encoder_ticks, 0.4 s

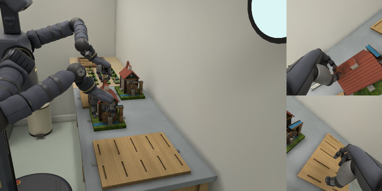R joints 135 111 -123 136 66 -76 33, 382 -409 1033, 0 0 -100, 100 -9 0, 39, tips 15 9 124, 15 84 126, 6 44 74, -10 40 66, -21 39 59. L joints 108 9 -99 110 65 -83 100, 472 -71 1067, 5 0 -100, -99 9 -5, 5, tips 16 -33 125, 16 -62 126, 7 -44 67, -10 -41 60, -22 -40 54. Torso joints 715. Base. Camera 163 -1264 1499, 39 84 -39, 92 -39 6
3584,3307,649,3591,2804,1183,2425,39,15,9,124,15,84,126,6,44,74,-10,40,66,-21,39,59,3281,2149,917,3301,2787,1102,3185,5,16,-33,125,16,-62,126,7,-44,67,-10,-41,60,-22,-40,54,715,0,0,2048

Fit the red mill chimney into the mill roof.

3584,3307,649,3591,2804,1183,2425,39,15,9,124,15,84,126,6,44,74,-10,40,66,-21,39,59,3284,2149,920,3299,2791,1100,3182,8,16,-30,125,15,-64,126,7,-44,66,-10,-41,60,-22,-40,54,715,0,0,2048
